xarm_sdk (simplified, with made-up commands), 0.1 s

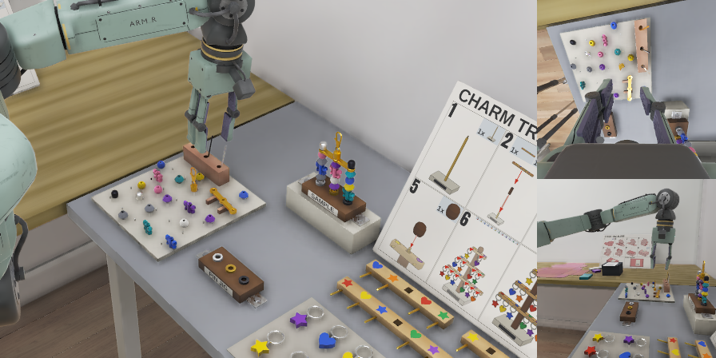R 756 57 137, -6 9 -99, 92 -38 -9, 44. Base. Camera -168 -657 935, 67 43 -61, 56 -83 2
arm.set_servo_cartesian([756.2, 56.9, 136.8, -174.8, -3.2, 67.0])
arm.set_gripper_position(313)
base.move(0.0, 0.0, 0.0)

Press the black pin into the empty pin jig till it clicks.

arm.set_servo_cartesian([791.2, 83.0, 124.8, -174.4, -5.2, 70.9])
arm.set_gripper_position(95)
base.move(-0.2, 0.0, 0.0)
